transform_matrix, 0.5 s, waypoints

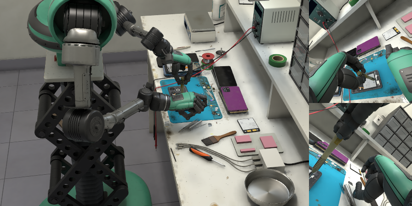R 399 -94 815, 62 1 -79, 79 2 62, 16, tips 17 25 106, 17 68 107, 6 44 74, -10 41 66, -21 39 60. L 349 4 893, 2 3 -100, -96 -27 -3, 5, tips 15 -38 124, 24 -58 125, 6 -58 125, -10 -43 56, -22 -42 51. Base. Camera 75 -1509 1888, 9 81 -58, 99 -12 -1
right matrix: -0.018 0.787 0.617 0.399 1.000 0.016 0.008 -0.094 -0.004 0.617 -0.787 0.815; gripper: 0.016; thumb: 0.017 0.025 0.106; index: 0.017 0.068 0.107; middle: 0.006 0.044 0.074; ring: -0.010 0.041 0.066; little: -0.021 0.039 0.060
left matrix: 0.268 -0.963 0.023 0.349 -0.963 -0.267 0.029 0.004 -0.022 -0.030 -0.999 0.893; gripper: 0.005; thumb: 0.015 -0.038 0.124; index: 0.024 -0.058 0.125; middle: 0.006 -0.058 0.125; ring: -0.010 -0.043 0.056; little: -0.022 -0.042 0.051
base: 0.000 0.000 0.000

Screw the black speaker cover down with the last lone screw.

right thumb: 0.017 0.025 0.107; index: 0.017 0.068 0.108
left gripper: 0.000; thumb: 0.016 -0.048 0.121; index: 0.022 -0.052 0.123; middle: 0.006 -0.054 0.123; little: -0.021 -0.041 0.051
